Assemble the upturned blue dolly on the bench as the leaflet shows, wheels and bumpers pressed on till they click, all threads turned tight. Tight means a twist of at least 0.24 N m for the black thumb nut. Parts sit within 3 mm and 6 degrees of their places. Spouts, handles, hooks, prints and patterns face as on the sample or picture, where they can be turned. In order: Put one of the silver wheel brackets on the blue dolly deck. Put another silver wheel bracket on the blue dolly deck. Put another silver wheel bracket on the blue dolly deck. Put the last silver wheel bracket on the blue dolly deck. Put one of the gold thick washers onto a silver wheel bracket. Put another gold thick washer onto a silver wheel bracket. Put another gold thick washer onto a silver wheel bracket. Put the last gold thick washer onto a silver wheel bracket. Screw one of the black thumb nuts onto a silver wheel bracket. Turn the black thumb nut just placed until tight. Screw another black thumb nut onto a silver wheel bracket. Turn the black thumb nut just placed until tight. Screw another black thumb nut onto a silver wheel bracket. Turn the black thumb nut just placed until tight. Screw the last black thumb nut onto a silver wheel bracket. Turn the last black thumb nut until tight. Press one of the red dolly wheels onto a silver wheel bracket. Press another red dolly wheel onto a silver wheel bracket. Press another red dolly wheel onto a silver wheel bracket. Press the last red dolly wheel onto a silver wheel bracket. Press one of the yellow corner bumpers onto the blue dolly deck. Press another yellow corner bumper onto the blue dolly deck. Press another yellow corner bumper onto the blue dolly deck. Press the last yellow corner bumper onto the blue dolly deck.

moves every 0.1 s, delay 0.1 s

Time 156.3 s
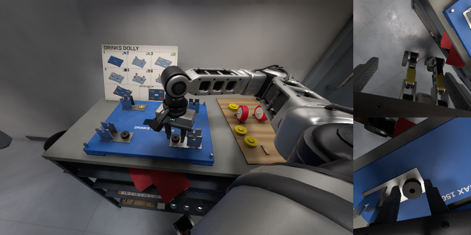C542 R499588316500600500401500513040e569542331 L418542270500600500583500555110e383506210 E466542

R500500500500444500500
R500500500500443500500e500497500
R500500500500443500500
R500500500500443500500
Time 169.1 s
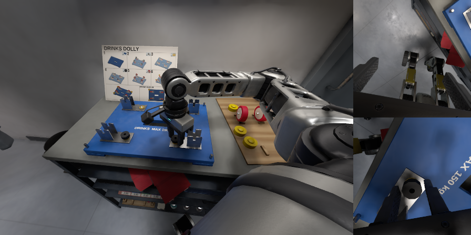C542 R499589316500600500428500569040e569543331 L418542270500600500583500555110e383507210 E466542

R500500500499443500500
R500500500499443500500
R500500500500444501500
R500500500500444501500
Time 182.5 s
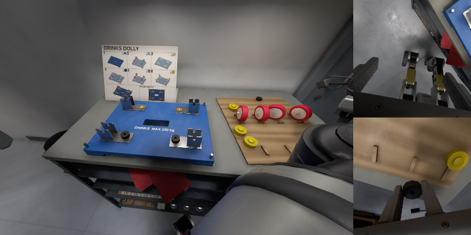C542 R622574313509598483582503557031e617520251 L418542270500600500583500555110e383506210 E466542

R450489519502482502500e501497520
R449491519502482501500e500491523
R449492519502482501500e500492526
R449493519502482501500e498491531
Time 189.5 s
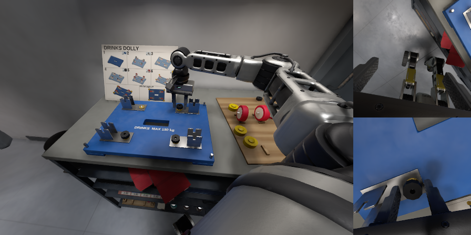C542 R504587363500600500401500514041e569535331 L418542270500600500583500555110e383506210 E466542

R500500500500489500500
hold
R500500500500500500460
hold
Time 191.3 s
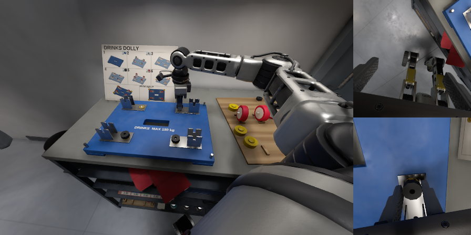C542 R504587363500600500515500599030e569535331 L418542270500600500583500555110e383506210 E466542

R502500499499553500500
R502500499499553500500
R502500499499553500500
R502500499499552500500
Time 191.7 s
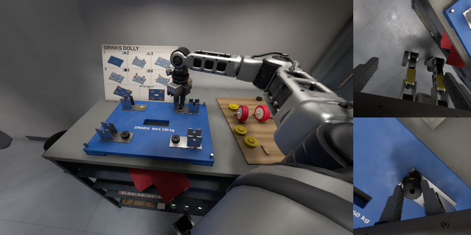C542 R504587363500600500574500567030e569535331 L418542270500600500583500555110e383506210 E466542

R502500498499552500500e501498500
R502500498499553500500
R501500498499553500500
R501500498499552500500
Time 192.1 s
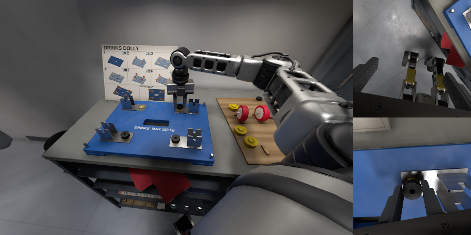C542 R504587363500600501600500497030e569534331 L418542270500600500583500555110e383506209 E466542

R501500498499552500500
R501500498499553500500e501498500
R500500498499553500500
R500500498500552500500
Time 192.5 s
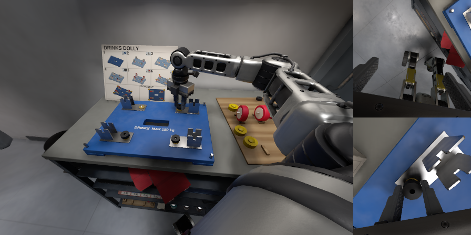C542 R504587363500600500570500428030e569535331 L418542270500600500583500555110e383506209 E466542

R500500498500551500510
R500500498500537501500
R500500499500516501500
R500500500500488500500
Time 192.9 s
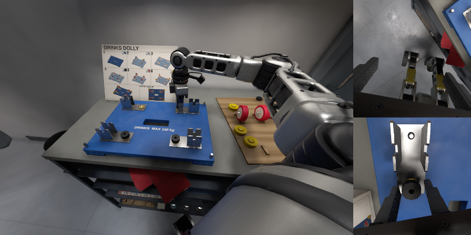C542 R504587363500600500506500400040e569535331 L418541270500600500583500555110e383506210 E466542

R500500500500462500500e498497501
R500500500500447500500
R500500500500443500500
R500501500500443500500
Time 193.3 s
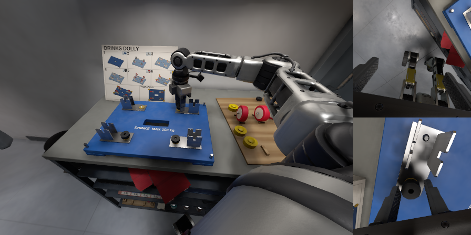C542 R504588363500600500558500419040e569535331 L418542270500600500583500555110e383506210 E466542

R500500500500443500500
R500500500500443500500e501497500
R500500501500443500500
R500500501500444500500
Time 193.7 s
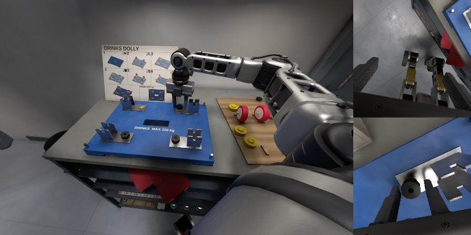C542 R504587363500600500599500489040e569534331 L418542270500600500583500555110e383506210 E466542

R500500500500444500500
R500500500500443500500
R500500500500443500500e501496500
R500500500500443500500
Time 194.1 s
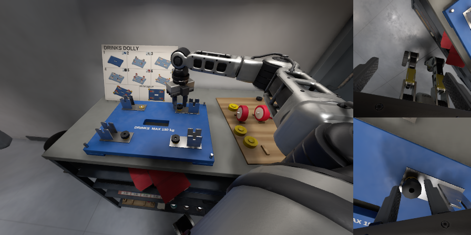C542 R504587363500600500575500566040e569535331 L418542270500600500583500555110e383506210 E466542

R500499501500443500500
R500500500500443500500
R500501500500444500500
R500500500500444500500
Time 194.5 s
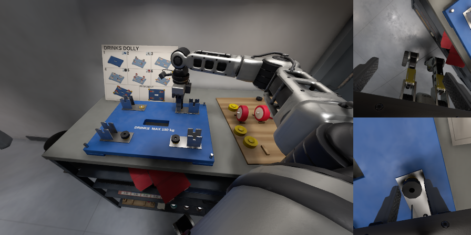C542 R504587363500600500502500600040e569535331 L418542270500600500583500555110e383506210 E466542

R500500500500443500500e501496500
R499500500500443500500
R499499500500443500500
R500500500500443500500
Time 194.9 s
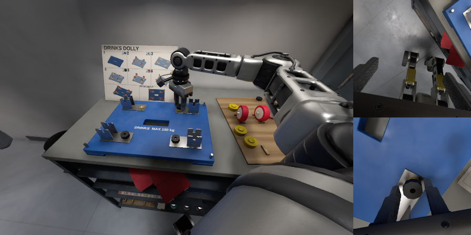C542 R504587363500600500435500576040e569534331 L418542270500600500583500555110e383506210 E466542

R500500500500443501500
R500500500500444501500
R500500500500444500500e501497500
R500500500501443500500
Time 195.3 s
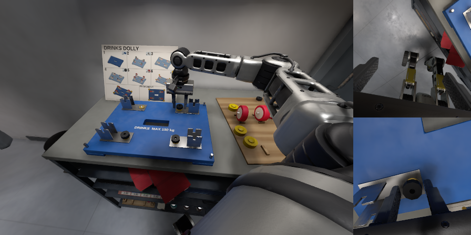C542 R504587363500600499400500493040e569534331 L418542270500600500583500555110e383506210 E466542

R500500500500444500500
R501500500500460500500
R500500500500482500500
hold
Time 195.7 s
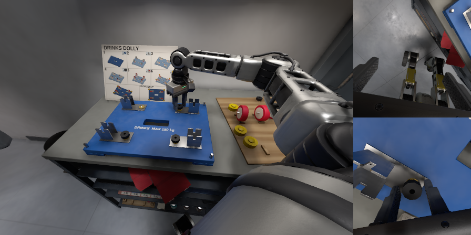C542 R504587363500600500426500433040e569534331 L418542270500600500583500555110e383506210 E466542

R500500500500500500460
hold
hold
hold
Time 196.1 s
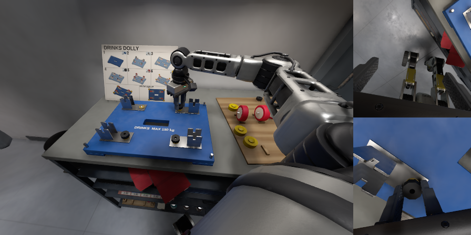C542 R504587363500600500427500432030e569534331 L418542270500600500583500555110e383506210 E466542

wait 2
R500500500500523500500
R500501500500546500500
R500501500500556500500e501497500
R500501500500557500500
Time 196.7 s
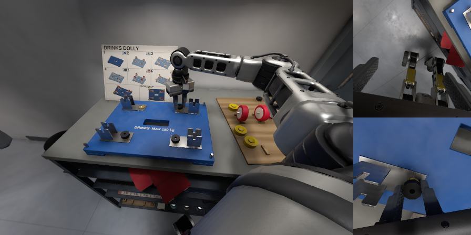C542 R504587363500600500402500478030e569534331 L418542270500600500583500555110e383506210 E466542

R500501500500557500500
R500501500500557500500
R500501500500557500500
R501501500500557500500e501498500
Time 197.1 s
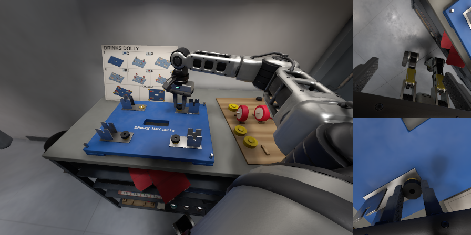C542 R504587363500600500418500558030e569535331 L418542270500600500583500555110e383506210 E466542

R501501500500557500500
R501501500500557500500
R501501500500556500500
R501501500500556500500
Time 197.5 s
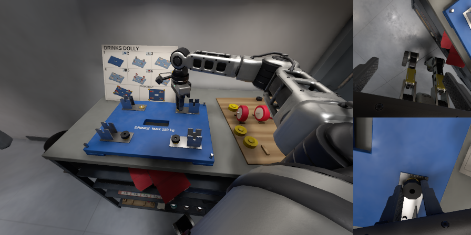C542 R504587363500600500488500599030e569535331 L418542270500600500583500555110e383506210 E466542

R501501500500557500500e501498500
R502501500500557500500
R502501500500557500500
R502501499499557499500
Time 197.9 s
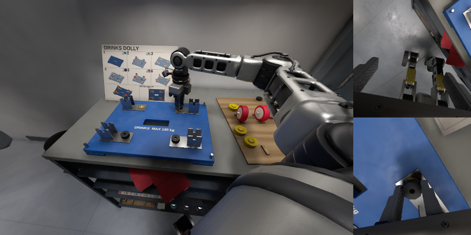C542 R504587363499600500557500582030e569534331 L418542270500600500583500555110e383506210 E466542

R502501499499557499500
R502501499500557500500e501498500
R501501499500557500500
R501501499499557500500
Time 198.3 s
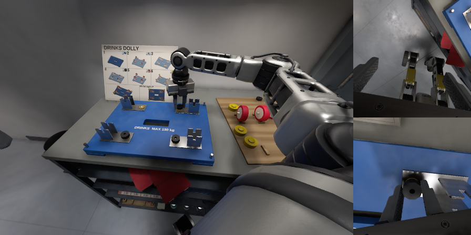C542 R504588363500600501600500503030e569535331 L418542270500600500583500555110e383506210 E466542

R501501498499557500500
R501501498499557500500
R501501498499557500500e501498500
R501501498499557500500
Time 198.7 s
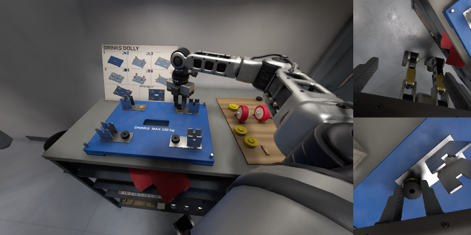C542 R504587363500600500569500428030e569535331 L418542270500600500583500555110e383506210 E466542

R500501498499556500500
R500501499499553500510
R500501499500534500500
hold
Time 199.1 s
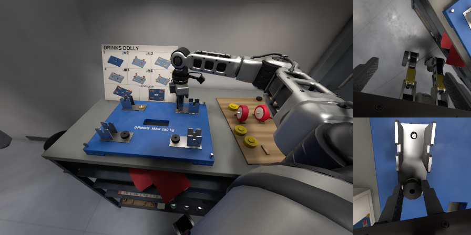C542 R504588363500600500506500400040e569535331 L418541270500600500583500555110e383506210 E466542

R500500499500502500500
R500500500499496500500
R500500500500477500500
R500499500500456500500e501496500
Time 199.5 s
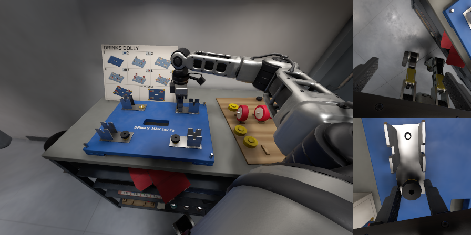C542 R504588363500600500511500401040e569535331 L418541270500600500583500555110e383506210 E466542

R500500500500445500500
R500499500500443500500
R500500500500443500500
R500500500500443500500
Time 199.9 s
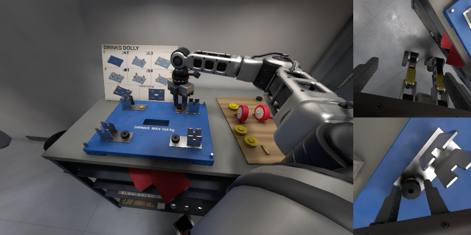C542 R504587363500600500578500437040e569535331 L418541270500600500583500555110e383506210 E466542

R500500501500444500500e500499500
R500500501500444500500
R500500500500443500500
R500500500500443500500e501497500
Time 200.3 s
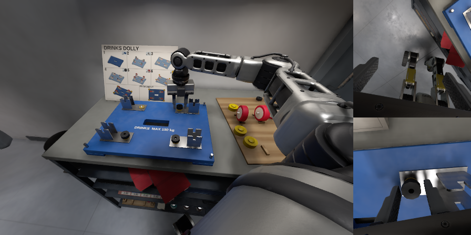C542 R504588363500600500599500515040e569535331 L418542270500600500583500555110e383506210 E466542

R500500500500443500500
R500500501500443500500
R500500500500443500500
R500500500500444500500
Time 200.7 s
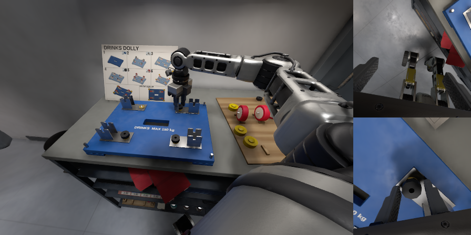C542 R504588363500600500555500584040e569534331 L418542270500600500583500555110e383506210 E466542

R500500500500444500500e500499500
R500500500500443500500
R499500500500443500500
R500500500500443500500
